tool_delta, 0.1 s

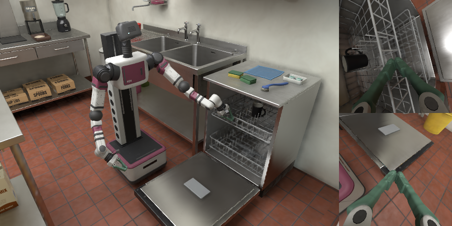R -339 1156 1215, 77 61 -17, -23 1 -97, 0. L 440 935 1488, 65 76 -4, -66 53 -54, 0. Camera 1507, -1 51 86, 100 2 0

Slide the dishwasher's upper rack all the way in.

R501500500500500500500 L498507493500500500501
